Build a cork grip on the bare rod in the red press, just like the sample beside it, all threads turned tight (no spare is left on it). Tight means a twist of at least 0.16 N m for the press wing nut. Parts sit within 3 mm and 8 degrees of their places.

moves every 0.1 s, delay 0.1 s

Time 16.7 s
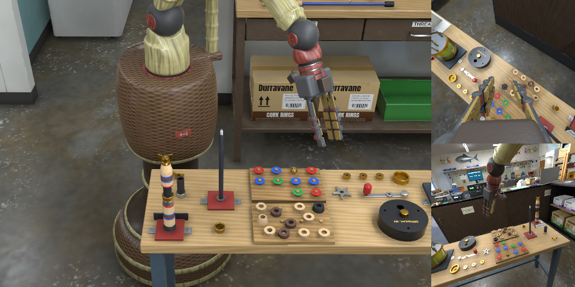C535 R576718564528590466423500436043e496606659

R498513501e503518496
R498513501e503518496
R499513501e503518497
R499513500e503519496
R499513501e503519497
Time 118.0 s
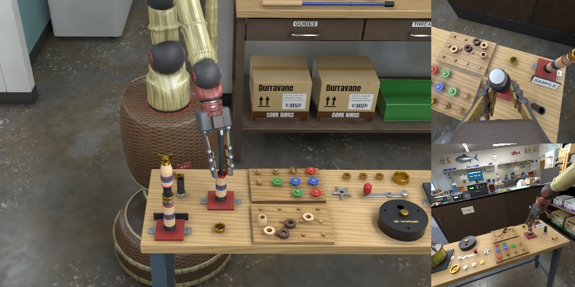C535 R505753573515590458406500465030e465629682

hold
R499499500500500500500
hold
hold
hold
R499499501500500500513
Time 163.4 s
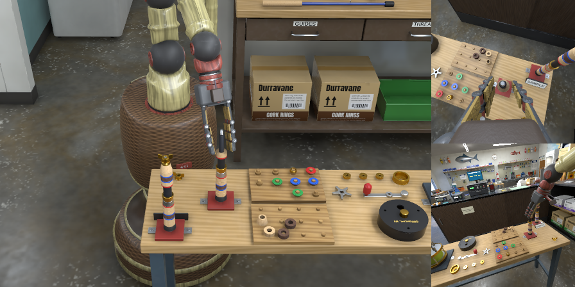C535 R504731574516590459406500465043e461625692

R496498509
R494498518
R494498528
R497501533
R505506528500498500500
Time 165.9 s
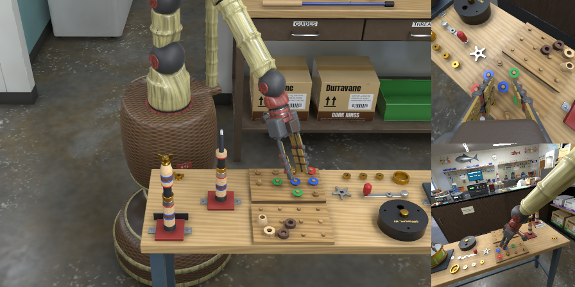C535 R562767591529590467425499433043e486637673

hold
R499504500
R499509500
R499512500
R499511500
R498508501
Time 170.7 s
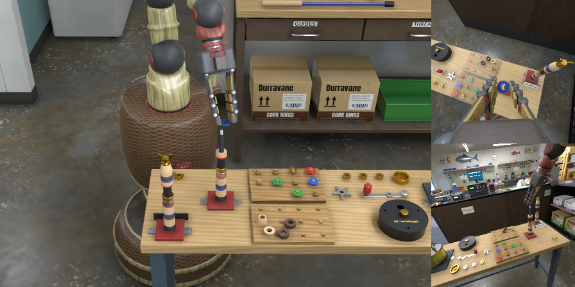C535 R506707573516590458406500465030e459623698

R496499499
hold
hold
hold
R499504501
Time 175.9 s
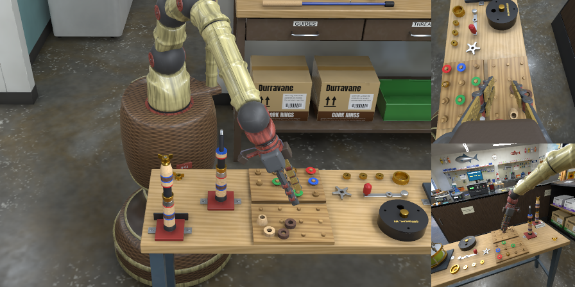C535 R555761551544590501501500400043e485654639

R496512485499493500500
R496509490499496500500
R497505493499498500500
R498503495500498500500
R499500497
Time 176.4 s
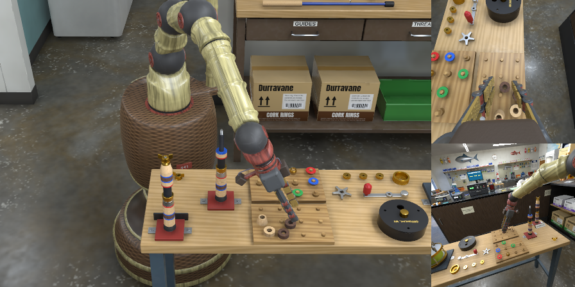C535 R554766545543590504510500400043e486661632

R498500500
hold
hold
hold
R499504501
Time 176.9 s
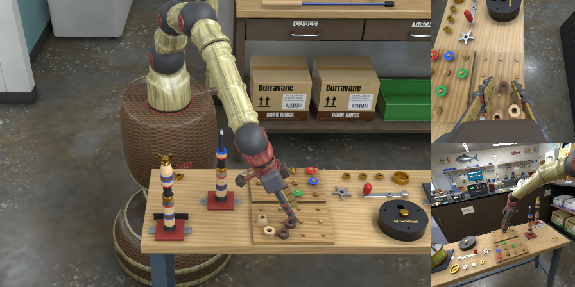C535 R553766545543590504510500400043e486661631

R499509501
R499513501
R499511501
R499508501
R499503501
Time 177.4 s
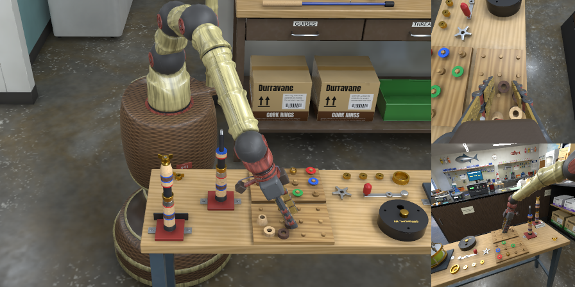C535 R553773545543590504510500400043e487663630

hold
hold
R498499500500500500480
hold
hold
hold
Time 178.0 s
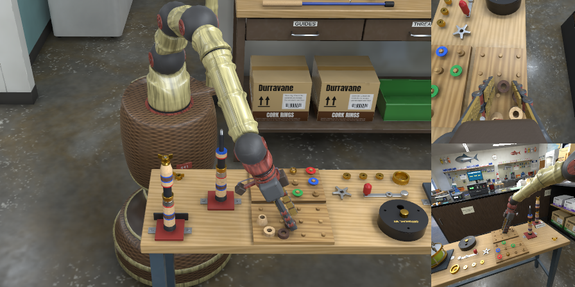C535 R553773545543590504510500400040e487664630

hold
hold
R499498501
hold
R499498501500500499492
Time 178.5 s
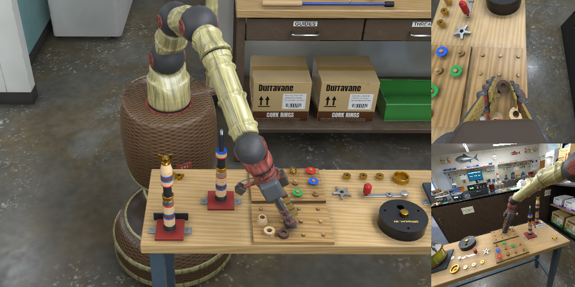C535 R553773545543590504510500400030e487664630

hold
hold
hold
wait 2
R498488501
R497477502500501500500
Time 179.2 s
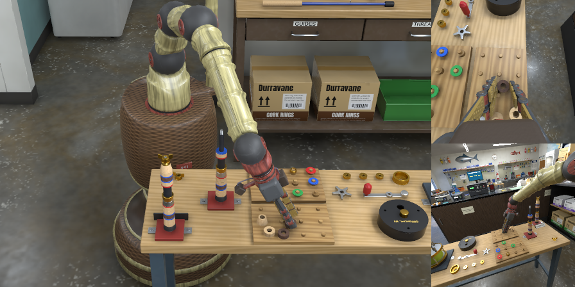C535 R553772545544590504510500400030e487663630

R494464504499505500500
R491457506500510500500
R488450508500514500500
R485450509501517500500
R485453508501519500500
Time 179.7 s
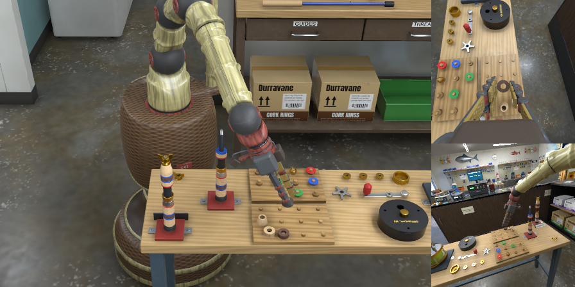C535 R548750548544590495489499401030e481648643

R485456507500519500500
R486458508500519500500
R486459508501519500500
R486461509501519500500
R485463509500519500500
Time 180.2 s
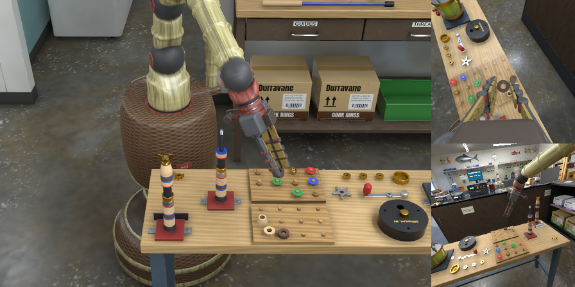C535 R541728552540590480454500411030e475636660

R483463510500520500500
R480464511501520500500
R477466513501519500500
R474469515500519500500
R469473518500519500500
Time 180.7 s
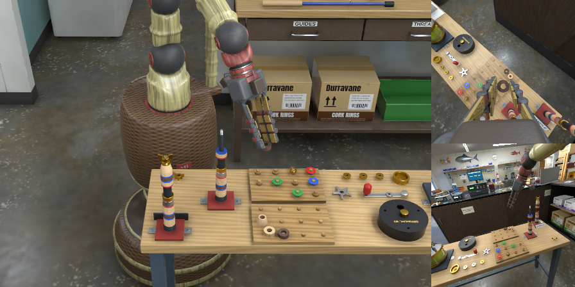C535 R530710558530589466425500433030e468627676

R465478521501519501500
R461487523501518501500
R461496523501517500500
R466502520501513500500
R474505515501509501500
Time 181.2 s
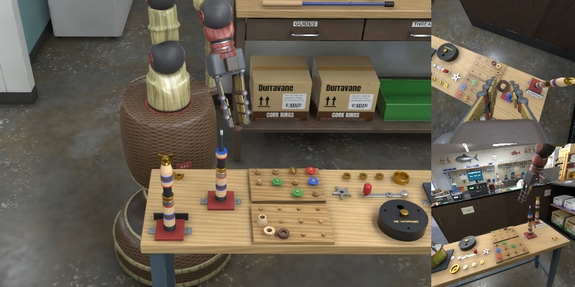C535 R511704569519589459409501460030e461623694

R481506510500506501500
R487505508500503500500
R491502506
R494500504
R497500502
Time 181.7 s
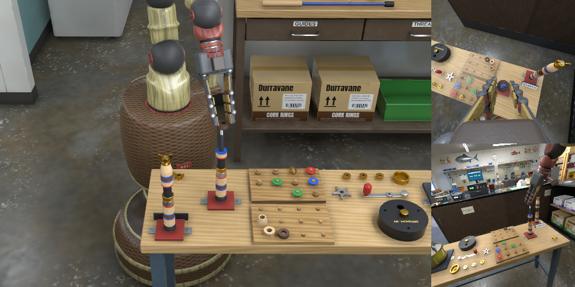C535 R505707573516589458406500465030e459623698

hold
hold
hold
R498503502
R497508503
R498512503
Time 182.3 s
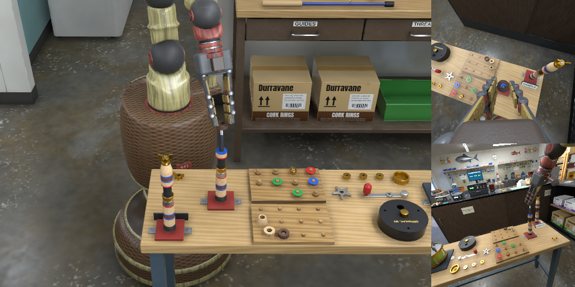C535 R504709573516590458406500465030e459623698

R499512501
R499510500
R498508501
R498508501
R499509501
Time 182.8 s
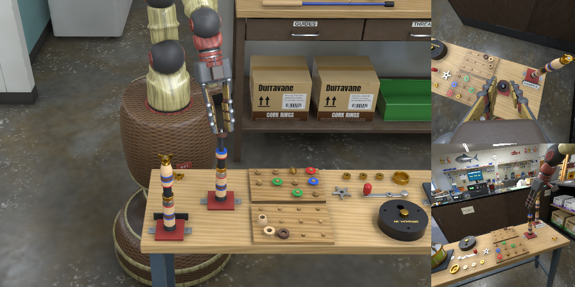C535 R504715573516590458406500465030e459624697

R499514501
R499517501
R499518500
R499516501
R499513501
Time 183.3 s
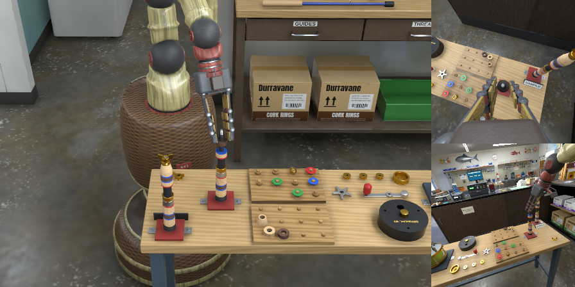C535 R504724573516590459406500465030e460625694

R499508501
R499503501
hold
hold
R499499501500500500513
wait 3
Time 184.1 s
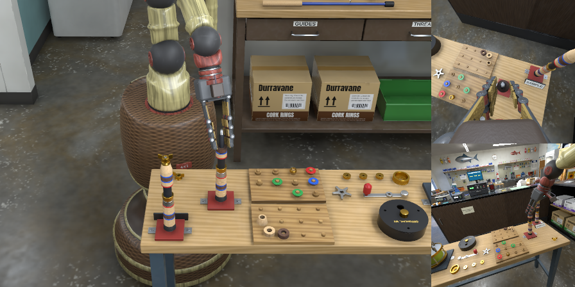C535 R504728573516590458406500465030e460625693

hold
hold
R498498500
hold
R497498505
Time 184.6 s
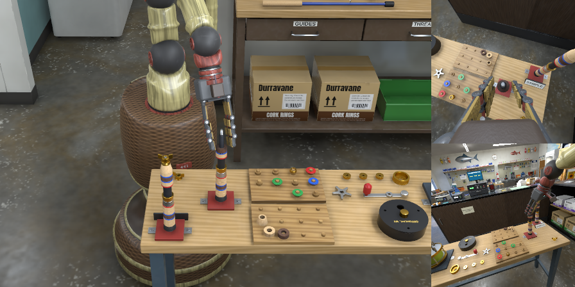C535 R504728573516590458406500465043e460625693

R495498514
R495498524
R496499531
R503503530
R513508523501498500500
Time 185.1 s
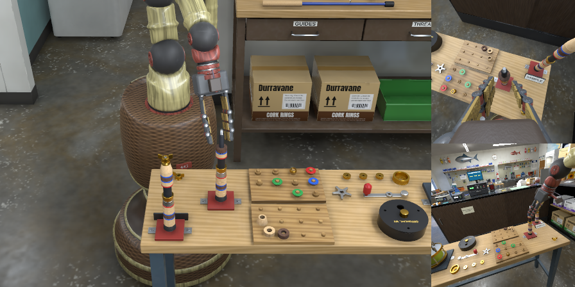C535 R503728584516589458406500465043e457625704

R525514513501497500500
R536519505501496500500
R543522502500495500500
R546524502500494499500
R547523503500494499500
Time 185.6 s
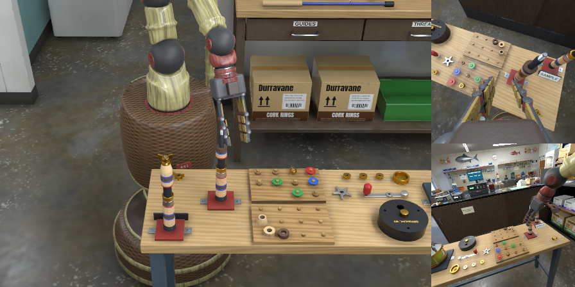C535 R520738589518590460409499459043e462626695

R547523502500493499500
R548524502500493499500
R548524502500493499500
R548523502500493499500
R547523502500493499500
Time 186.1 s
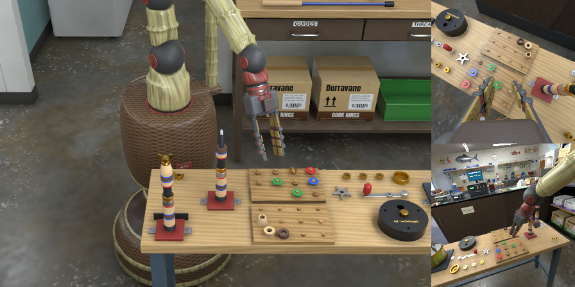C535 R547752590522590462415499448043e477632682

R545523502500494499500
R542521501499495498500
R536517501499496498500
R527512501500497499500
R520508501500498499500
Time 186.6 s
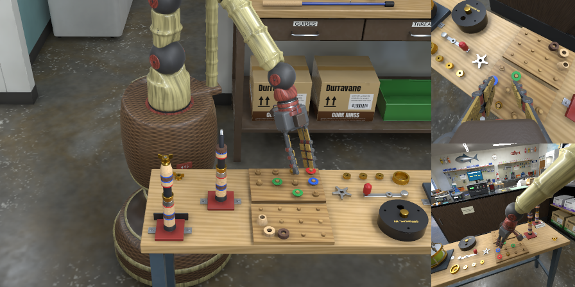C535 R569764591526590464420499441043e491639674

R513505501500498499500
R508503501
R505501500
R503500500
hold
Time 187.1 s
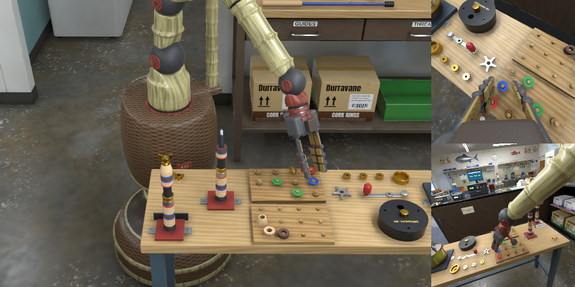C535 R576767591527590465421500439043e494641672

hold
hold
R499504500
R499509500
R499513500
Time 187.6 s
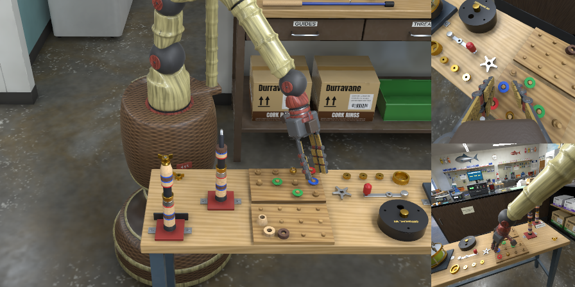C535 R576769591527590465421500439043e495642671

R500511500
R499507500
R499502500
R499500501
R499499501
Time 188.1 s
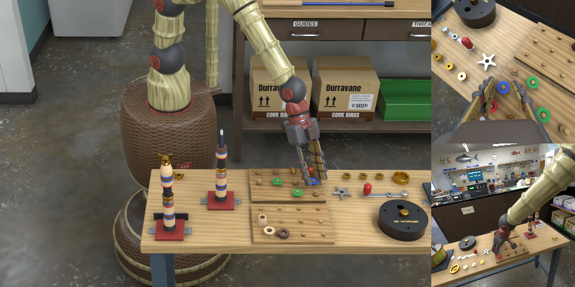C535 R576774591527590465421500439043e497644669

hold
hold
R499498500500500500480
hold
hold
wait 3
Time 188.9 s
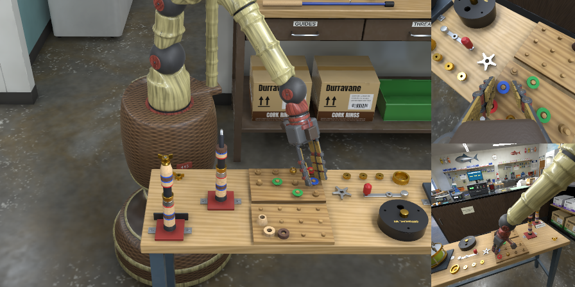C535 R576774591527590465421500439034e497644669

R499498501
hold
hold
hold
R499498501500500500490
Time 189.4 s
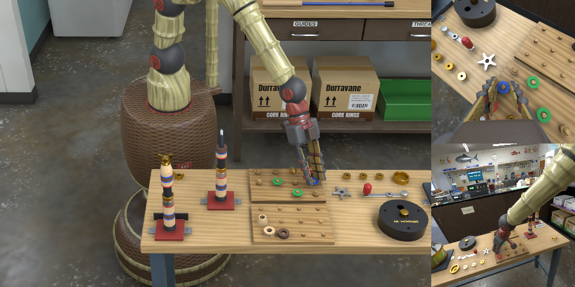C535 R576774591527590465421500439030e497644669

hold
hold
hold
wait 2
R497489500
R494479499
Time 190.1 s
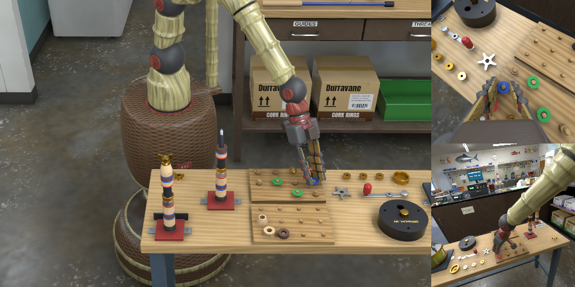C535 R576773591527590465421500439030e496643670

R488468498500501499500
R481462497500502500500
R475456495500503500500
R470455494500504500500
R466455492500505500500
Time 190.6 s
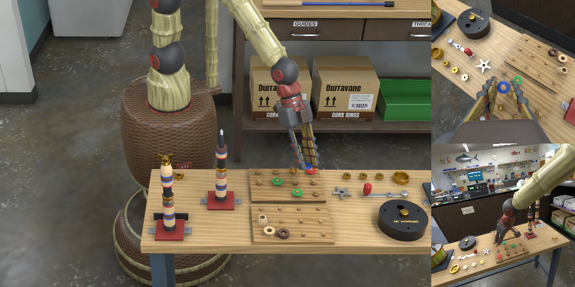C535 R566752589526589464418500442030e484634677

R465456492500506501500
R464457492500506501500
R463459492500506501500
R461459492500506501500
R461460491500506501500
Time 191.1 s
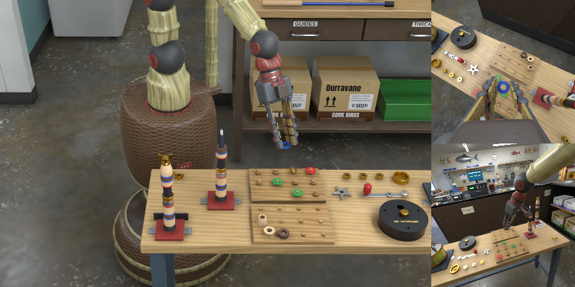C535 R546730584522589461413500451030e471627687

R459461490500506501500
R458463490500506500500
R456466490500506500500
R454470489500506501500
R454476489500505501500
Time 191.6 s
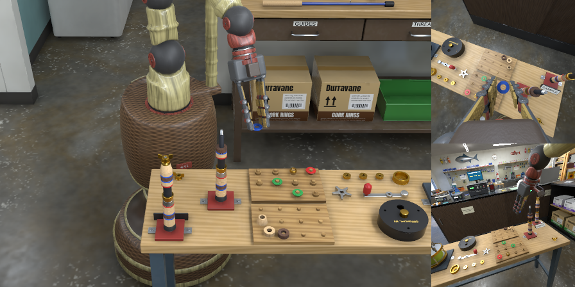C535 R524712578518589459408501460030e462624695

R457482490500504501500
R464488492500503501500
R471494494500503501500
R479499495
R486500497
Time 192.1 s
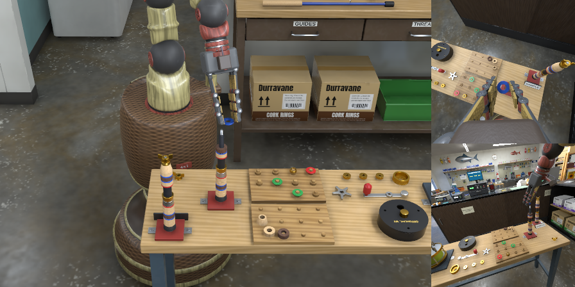C535 R507707574516590459406500465030e459623698

R490500499
R493499500
R496499500
hold
hold
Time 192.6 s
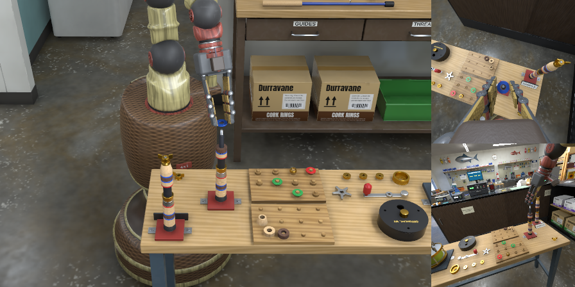C535 R504707573515590459406500465030e459623698

R499504500
R499511500
R499516500
R499516501
R499512501
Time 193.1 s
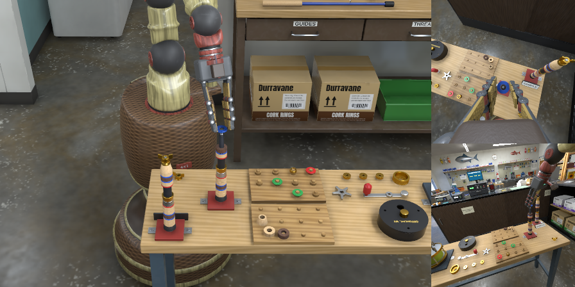C535 R505714573515590459406500465030e459624696

R499510501
R499510501
R498512501
R498514501
R499516501
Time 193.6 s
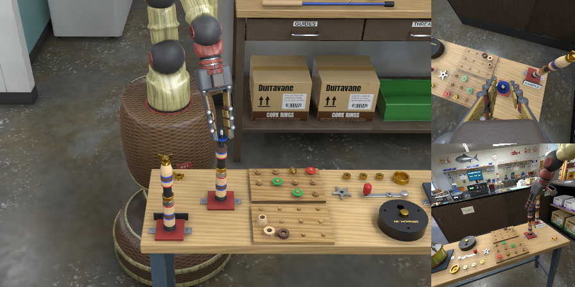C535 R505721573515590459406500465030e460625695

R499515501
R499511501
R499505501
hold
hold
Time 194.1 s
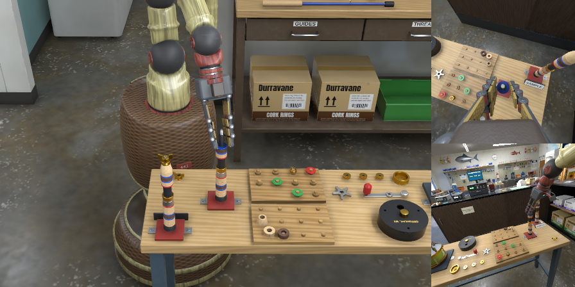C535 R505727573515590458406500465030e460625693

R498499501500500500513
hold
hold
hold
R499498500
hold
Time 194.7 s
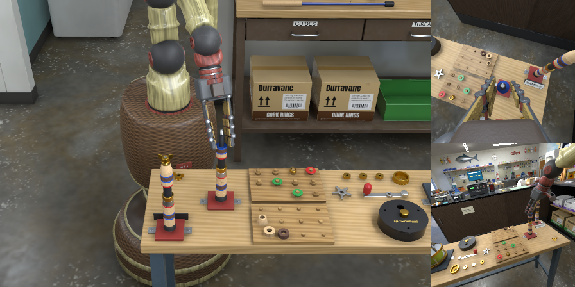C535 R504727573515590458406500465043e460625693

R499497505
R497496514
R501495522
R510493526
R524492523500498500500
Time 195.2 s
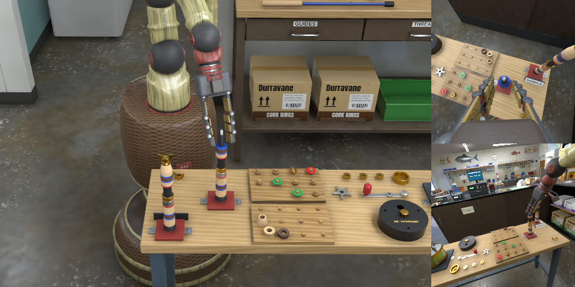C535 R505726579515589458406500465043e458625700

R538491516501496500500
R548491509501495500500
R552491504501494499500
R553492500500493499500
R553493497500492499500
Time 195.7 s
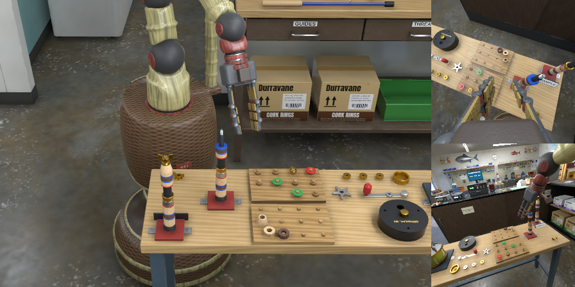C535 R528722586518590460409499458043e463625696

R549497492500492499500
R544504485500492499500
R534513477500492499500
R523522470500492499500
R511529465499491499500
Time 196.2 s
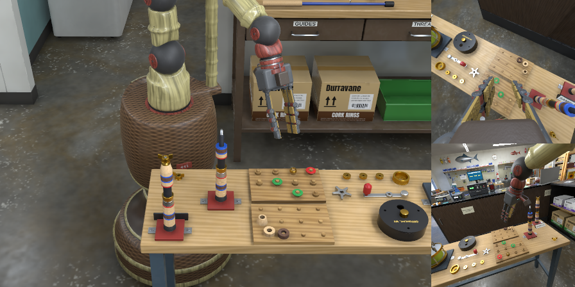C535 R552725578523590463416499445043e476629680

R500533462499491499500
R491535461499491499500
R485536462499491499500
R481537463499492499500
R479536464499492499500
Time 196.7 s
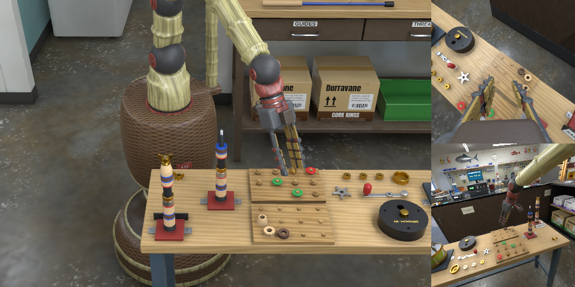C535 R551744558529590468427500432043e482638661

R478534466499493500500
R477532468499494500500
R480527474499496500500
R483520480499497499500
R487513486499498499500
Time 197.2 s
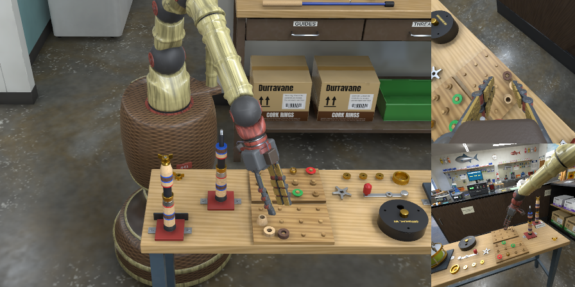C535 R542762542533590472435500424043e481648646

R490509490499499500500
R494506494
R496503496500499500500
R497501498
hold
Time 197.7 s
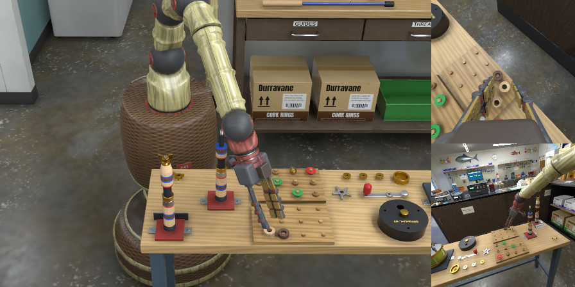C535 R538766537534590472437500423043e481651642

hold
hold
R498504500
R498510500
R498513500
R498511500
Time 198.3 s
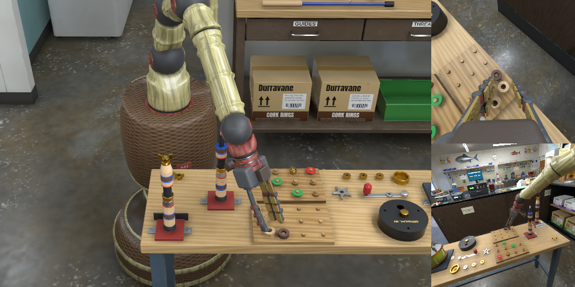C535 R538770537534590472437500423043e481653640

R498508501
R499504501
hold
hold
hold
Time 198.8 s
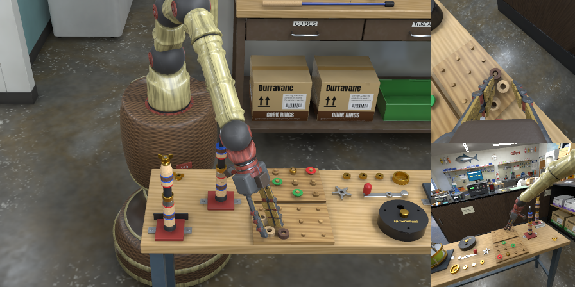C535 R538773537534590472437500423043e482654639

R499498501500500500479
hold
hold
hold
hold
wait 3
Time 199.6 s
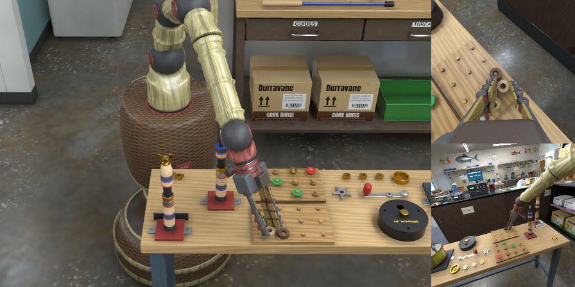C535 R538773537534590472437500423031e482654640

hold
R499498500500500500491
hold
hold
hold
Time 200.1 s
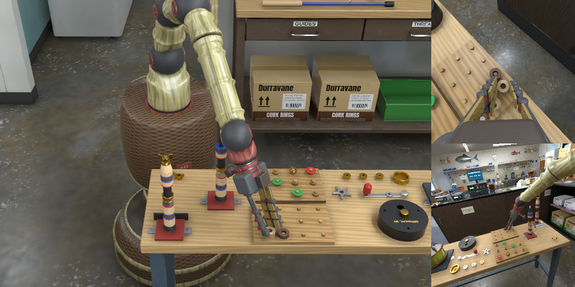C535 R538773537534590472437500423030e482654639

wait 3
R498490501
R498479502
R498467502499502500500
R498459502500503500500
R497452503500505500500
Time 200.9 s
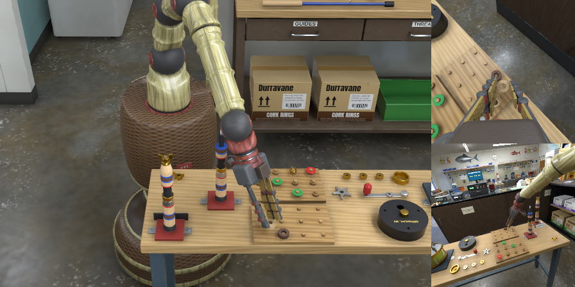C535 R538761538533590471435499424030e480649644

R496448503500506500500
R496445504500507500500
R496445504501508500500
R496446505501508500500
R495446505500509500500
